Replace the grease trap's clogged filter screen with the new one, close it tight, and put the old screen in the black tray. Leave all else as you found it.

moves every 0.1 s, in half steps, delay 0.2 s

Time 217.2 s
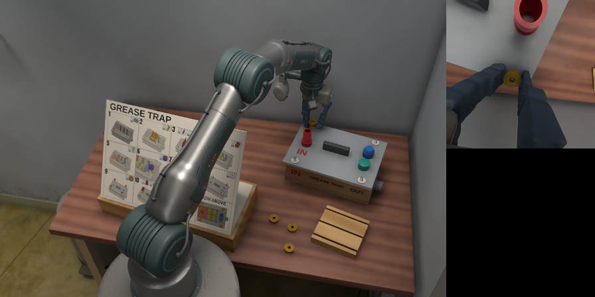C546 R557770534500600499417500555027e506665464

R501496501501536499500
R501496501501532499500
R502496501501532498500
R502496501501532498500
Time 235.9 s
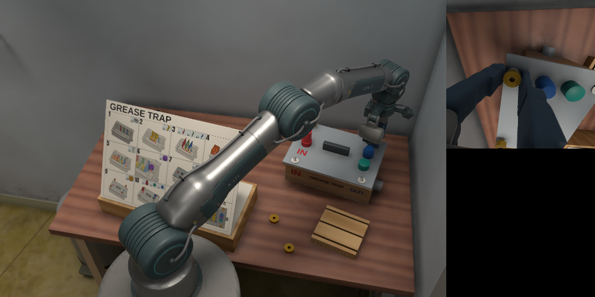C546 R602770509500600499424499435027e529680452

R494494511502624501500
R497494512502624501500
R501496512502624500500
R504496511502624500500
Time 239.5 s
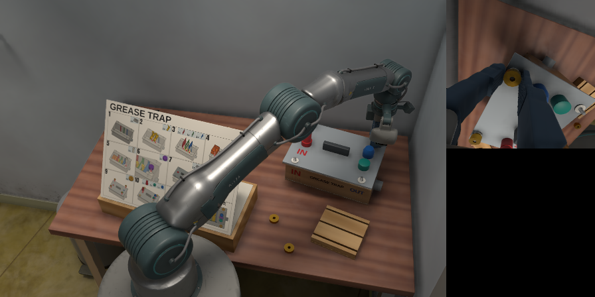C546 R603769508500600499450499413027e530681452

R489496508500626500500
R491496511503626500500
R494496511503626499500
R497496512502624501500
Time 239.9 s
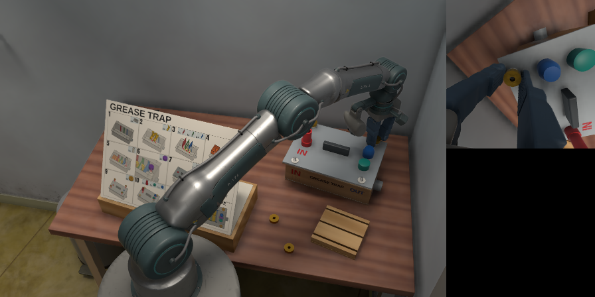C546 R601769510500600499404500473027e529681453

R501496510502624500500
R504496510502626500500
R506496509502626499500
R506496505502616499500
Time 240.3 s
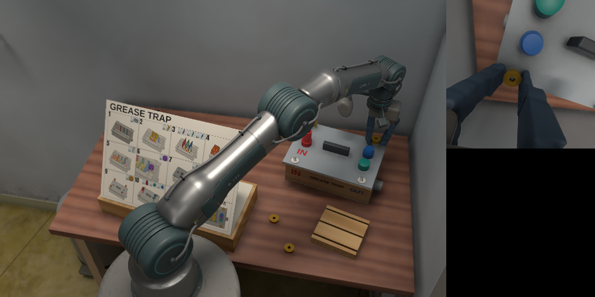C546 R602769513500600499417500556027e529684454

R504496501501576499500
R501496498500532500500
R497496496
hold
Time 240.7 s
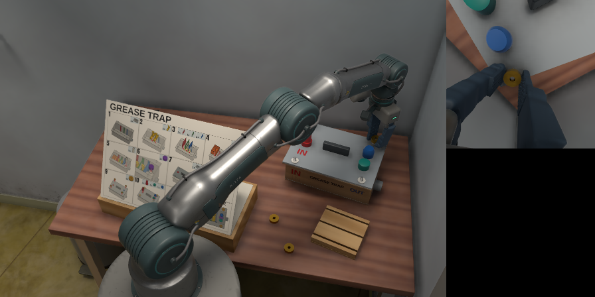C546 R604769514500600499460500592027e530688455

hold
R496496500500500500510
R495496502500500500508
R494496504
R493496501501492498500
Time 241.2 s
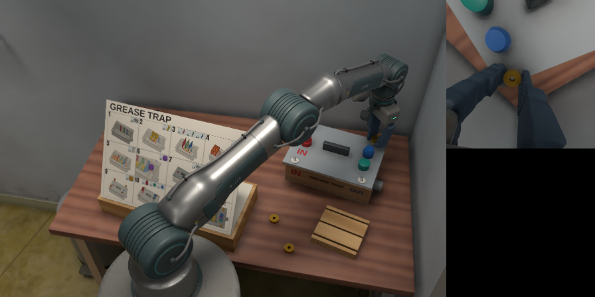C546 R604769514500600499460501592027e531689455

R490498493500450500500
R486496487500406500500
R487496483500380500500
R488496481500376500500
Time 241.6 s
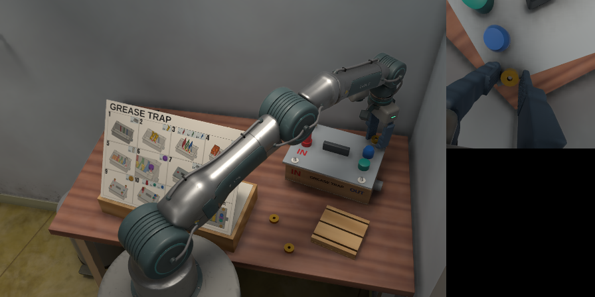C546 R602769515500600499441500581035e530686455

R490498480500374500500
R493498479500374500500
R500496478500376500500
R503496478500376500500
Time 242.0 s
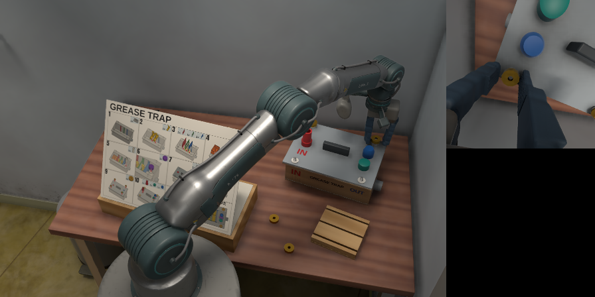C546 R600770511500600500400500496035e528680453

R507496481500376500500
R510496485500374500500
R513496487500374500500
R514498489500382500488
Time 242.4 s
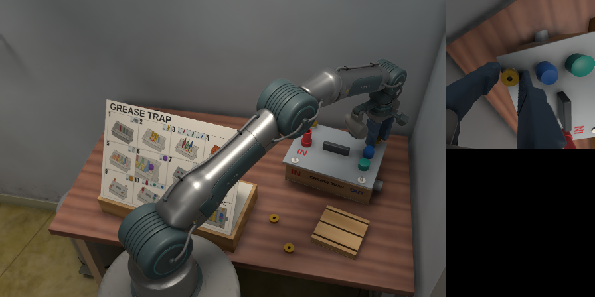C546 R602769508500600500431500428035e529679451

R509498496499424498500
R502498501500470498500
hold
R496496500500508500500
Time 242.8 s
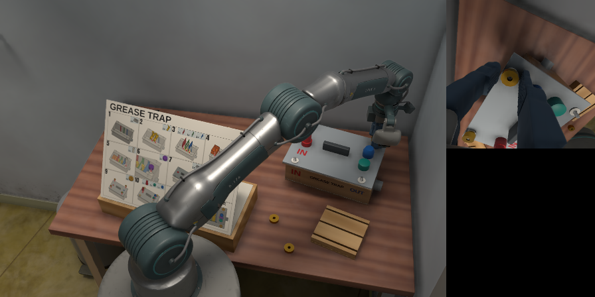C546 R604770507500600499490499400035e530682451

R492496499500548500500
R488496501502594500500
R484496503502620500500
R485496506500624500500
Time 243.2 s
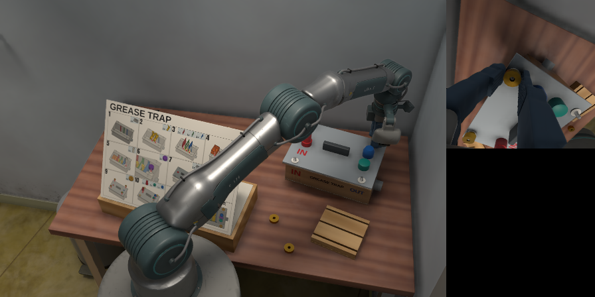C546 R604770508500600499470499405027e530681452

R489496508501626502500
R491496511502626501500
R494496511502624501500
R497496512502624501500
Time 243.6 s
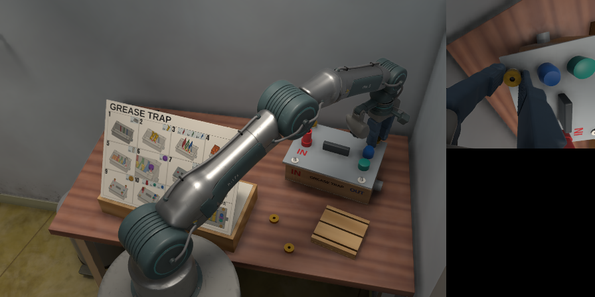C546 R602770510500600499407500462027e529681453

R501496510502626500500
R504496510502626500500
R506496509502624499500
R507496507502616499500
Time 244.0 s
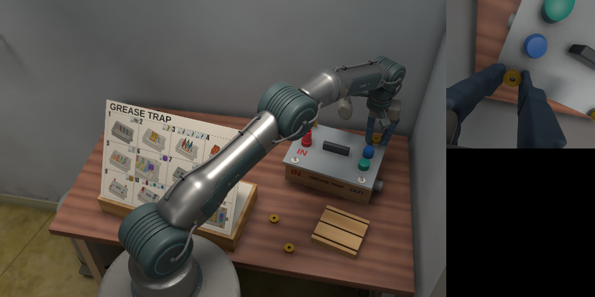C546 R602770513500600499412500547027e529684454

R504496501501576499500
R501496498503532499500
hold
R497496497
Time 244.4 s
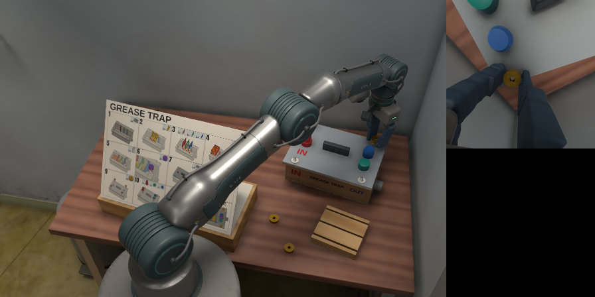C546 R603770514500600500459500591027e530687455

R497496497500500500500
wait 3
R496496500500500500510
R495496502500500500508
hold
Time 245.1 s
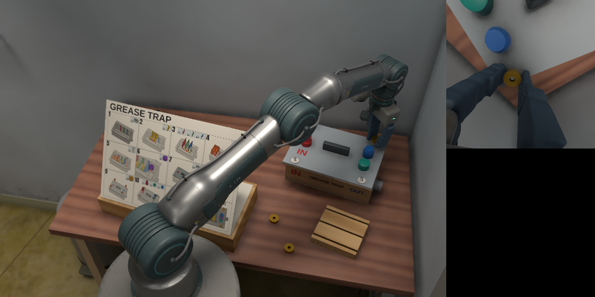C546 R603770515500600500460500592029e530688455

R495498498500492500500
R490498493500452500500
R485496489500406500500
R484496484500380500500
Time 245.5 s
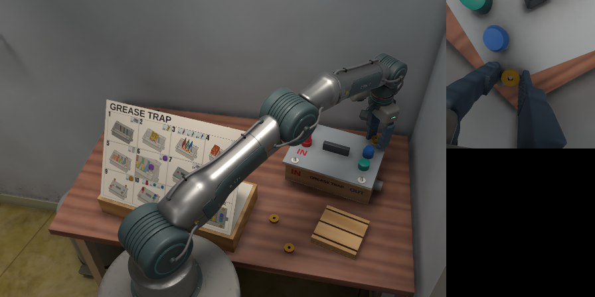C546 R602770515500600500441500581035e530687455

R486496480500376500500
R492496479500376500500
R495496478500374500500
R500496480500374500500
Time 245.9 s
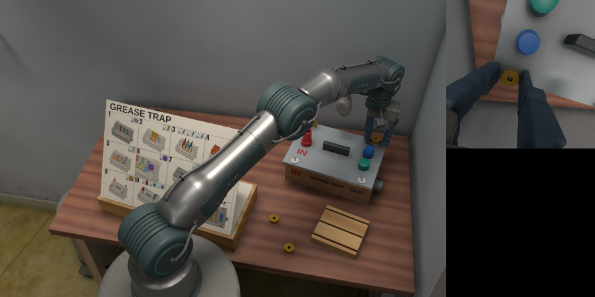C546 R600770512500600500402500518035e529681454

R503498480500374500500
R507498481501376498500
R511498483501376498500
R514496486500376500500
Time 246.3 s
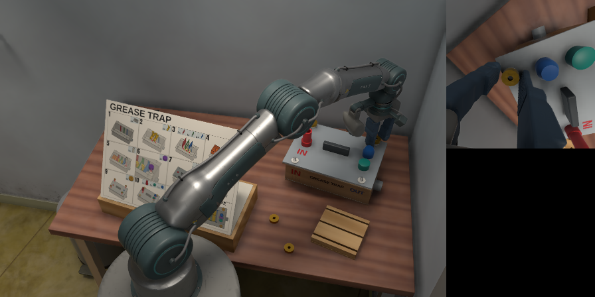C546 R602770508500600500431500428035e529679452

R514496489499382498488
R507498497499422498500
R500496502
hold
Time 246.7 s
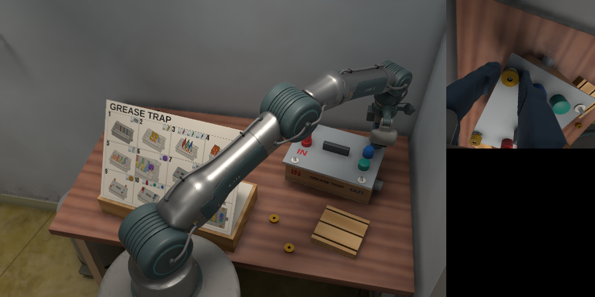C546 R605770508500600500489500401028e530681451

R496496496500510500500
R490496499500550500500
R486496502500594500500
R484496503500620500500
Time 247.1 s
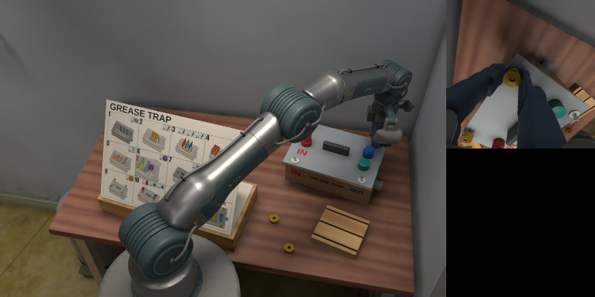C546 R604770508500600500479500402027e530681452

R485496506501624502500
R487496509501624502500
R491496511502626501500
R493496512502626501500
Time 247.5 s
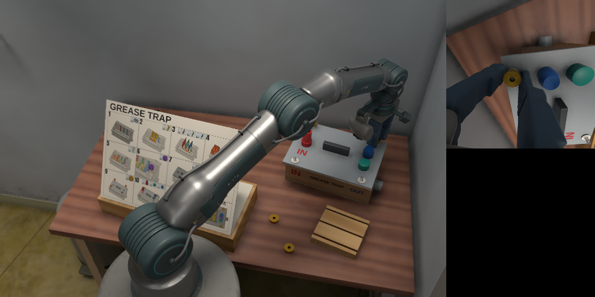C546 R602770510500600499408500462027e529680453

R497496512502626501500
R501496512502624500500
R504496512502624500500
R506496510502624499500
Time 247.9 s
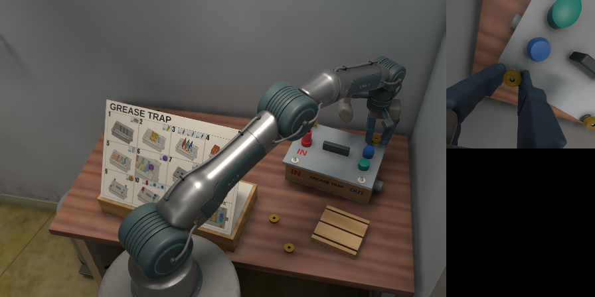C546 R602770512500600499407500537027e529683454

R507496507502618499500
R506496503501576499500
R501496498501532498500
hold
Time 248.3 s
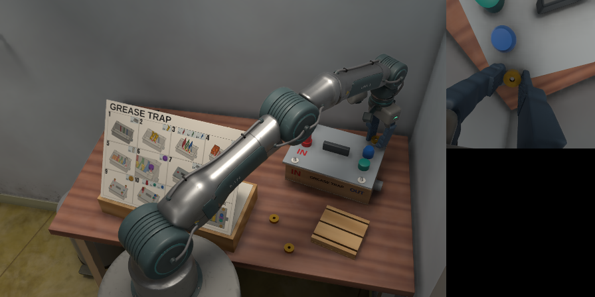C546 R603770514499600499459500591027e530688455

hold
R496496500500498500510
R495496502500498500508
R495498502
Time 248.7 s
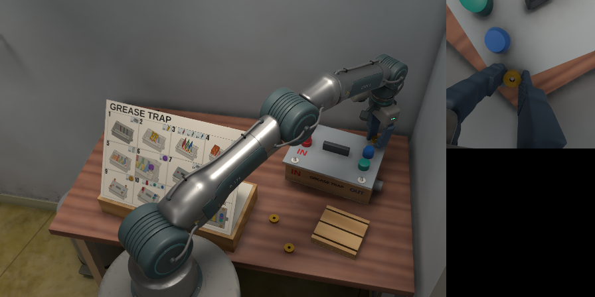C546 R603770515500600499460500592030e530688455

R495498498500492500500
R492498494500454500500
R487496490501412498500
R484496484501386498500
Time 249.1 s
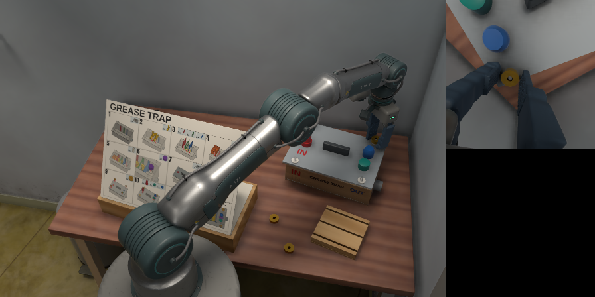C546 R602770515500600499442500581035e530688456

R487494481500380500500
R492496479500380500500
R495498480500380500500
R497496480500380500500
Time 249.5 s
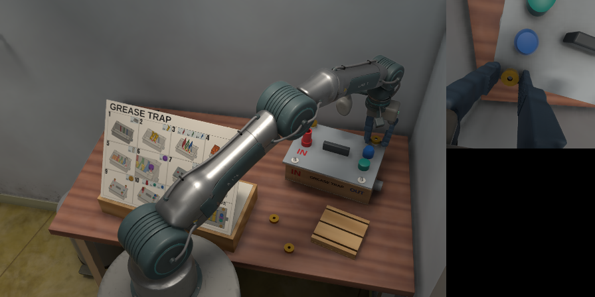C546 R601770512500600500402500522035e529681454

R502498480498380500500
R506498481500380500500
R507498483500388500488
R507496490500428500500
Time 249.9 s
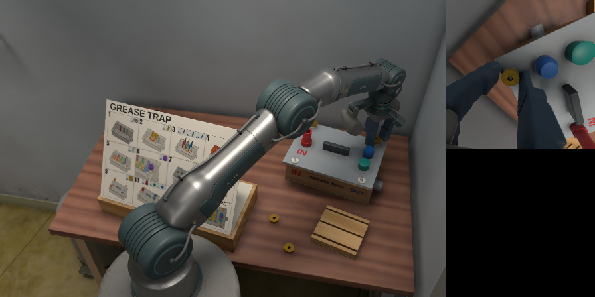C546 R601770508499600500425500434035e529679452

R504496499
R498498497500496500500
R496498498500508500500
R493498500500546500500
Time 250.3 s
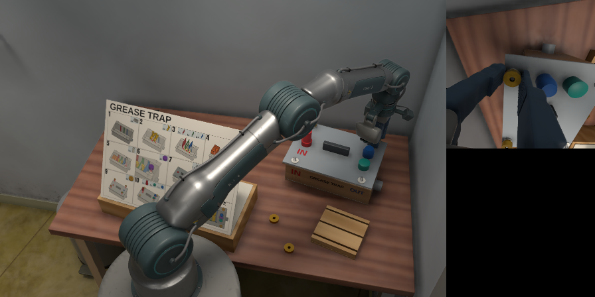C546 R603770508500600500441500419027e530680452

R489498506500590500500
R490498509500616500500
R492498511500620500500
R495498511500620500500
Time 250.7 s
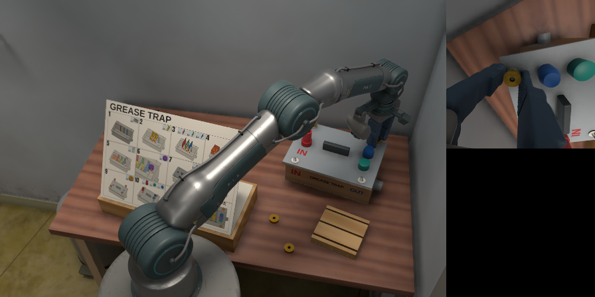C546 R602770510500600499409500459027e529680453

R497498512502618500500
R502498510502620500500
R504498509502620500500
R506498508502620499500
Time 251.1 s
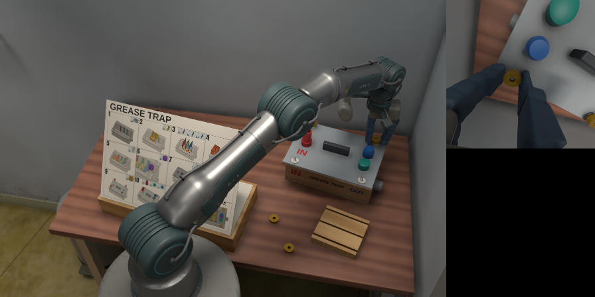C546 R602770513500600499413500549027e529683454

R507498507502612499500
R506498503501572499500
R500498500501530498500
hold
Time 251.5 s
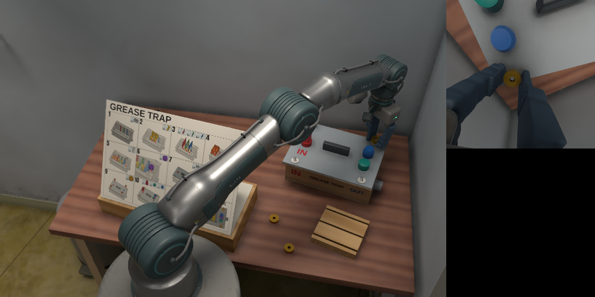C546 R603770514500600499458500591027e530688455

hold
R496498500500500500510
R495498502500500500508
hold
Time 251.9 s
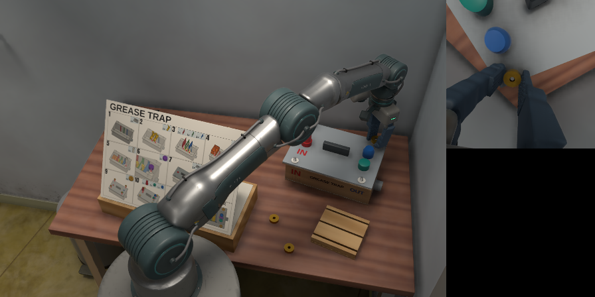C546 R603770514500600499460501592028e530688455

R496496498500492500500
R492496492502452501500
R488496488502410501500
R484494484501386498500
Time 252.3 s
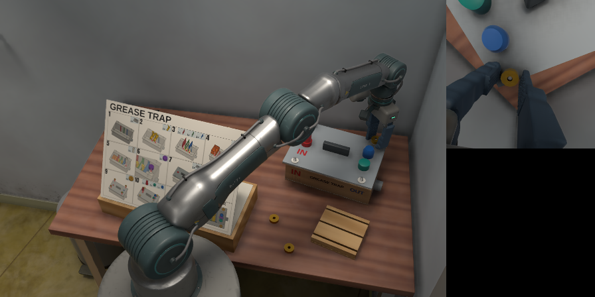C546 R603770515500600499449500586035e530688456

R486494483498380499500
R490496480500380500500
R495498480500380500500
R499498480500380500500
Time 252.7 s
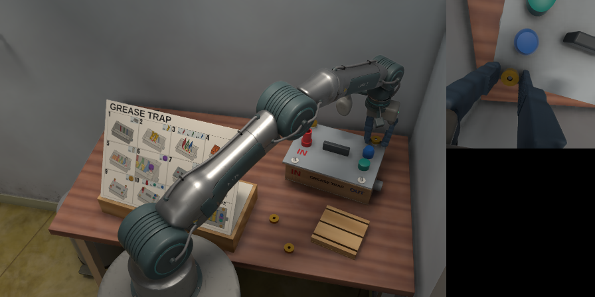C546 R600770512500600500401500512035e529681454

R502496480500380500500
R506498481500380500500
R510496482500388500488
R507496490498426499500
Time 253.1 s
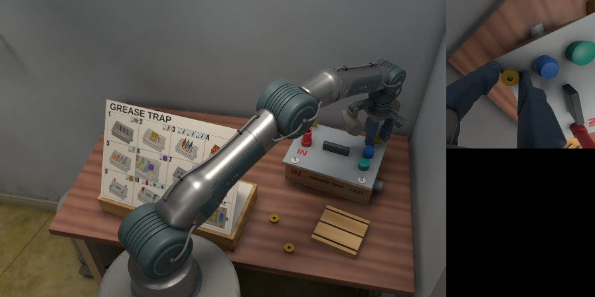C546 R601770509499600500419500442035e529679452

R504496499
hold
R494498499500508500500
R491498501502546499500
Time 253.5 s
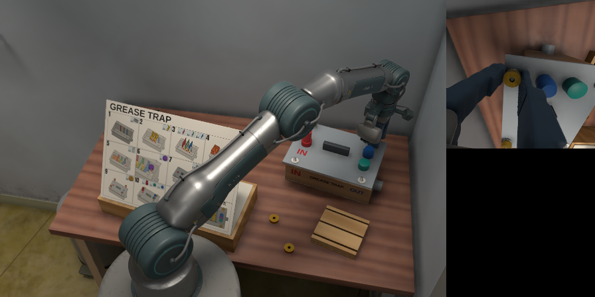C546 R603770508500600499442499419027e530681452

R489498506502590499500
R490498509500616500500
R492498511502622501500
R494498513502622501500
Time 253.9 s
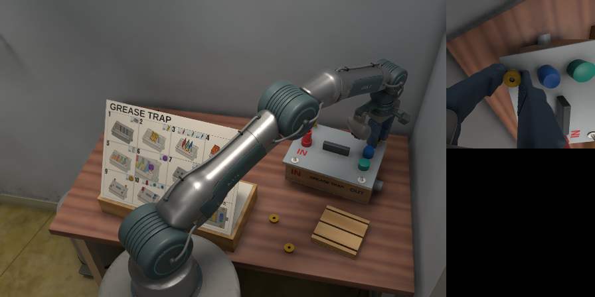C546 R602770510500600499410500457027e529680453

R497498514502620500500
R502498512502620500500
R504498511502620500500
R507498510502620499500
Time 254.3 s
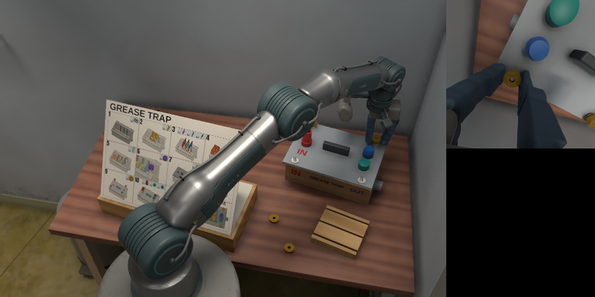C546 R602770512500600499408500540027e529683454

R507498507502612499500
R506498503501572499500
R503498499503530499500
hold
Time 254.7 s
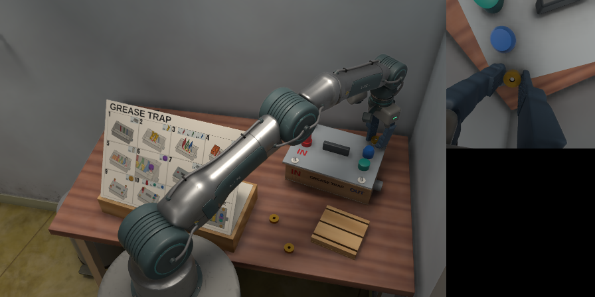C546 R603770514499600499458501591027e530688455

hold
R497498501500498500510
R496498505500498500508
hold
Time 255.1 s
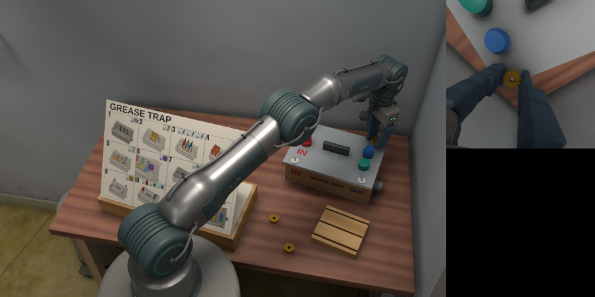C546 R603770514499600499460500592027e531689455

R494498499501492498500
R491496492501454498500
R486494487501410498500
R486496485500386500500
